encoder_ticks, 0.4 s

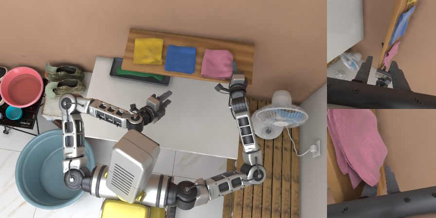R joints 69 65 -48 95 -123 40 -67, 633 -355 1151, 96 15 -23, 22 6 97, 17. L joints 106 17 -77 119 49 -77 -1, 432 -92 1165, 76 -49 -42, 47 -3 88, 39. Torso joints 371. Base. Camera -19 -168 2320, 32 7 -94, 16 -99 -2
2836,2786,1500,3134,650,2505,1286,17,3252,2241,1168,3398,2609,1172,2033,39,371,0,0,2048

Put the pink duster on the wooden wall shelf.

2829,2814,1504,3127,694,2487,1250,17,3253,2241,1168,3399,2609,1172,2033,39,371,0,0,2048
